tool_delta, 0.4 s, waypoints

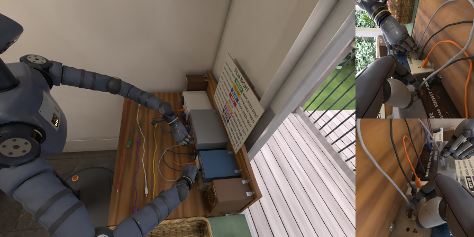R 160 827 368, 62 77 15, -14 -8 99, 0, tips 16 36 123, 17 57 126, 6 45 63, -10 43 56, -22 42 51. L 119 768 530, 67 74 7, -10 0 99, 0, tips 16 -38 124, 16 -54 125, 7 -44 66, -10 -40 59, -21 -40 53. Base. Camera 870, 7 74 67, 100 -9 0

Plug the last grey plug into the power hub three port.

R492496505501499501501t503533483i507465480m500500500r500500500l500500500 L490501507500499500500t499494498i501506498m500499497r499498498l500499498 B500500500
